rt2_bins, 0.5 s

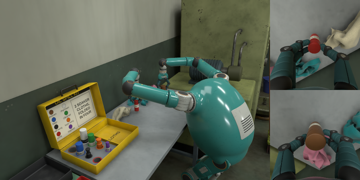R 542 -103 954, -1 0 -100, 45 89 0, 38, tips 0 -28 145, 12 29 147, -12 26 146. L 525 229 952, 0 0 -100, 47 89 0, 25, tips 0 21 145, 12 -21 146, -12 -22 147. Base. Camera -652 1185 1643, 72 -59 -37, -65 -76 -6

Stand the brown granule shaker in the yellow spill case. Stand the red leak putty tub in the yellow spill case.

0 129 122 180 128 128 128 209 128 132 127 128 125 128 128 124 127 117 119 181 128 128 128 235 128 124 127 128 131 127 128 131 127 128 128 128
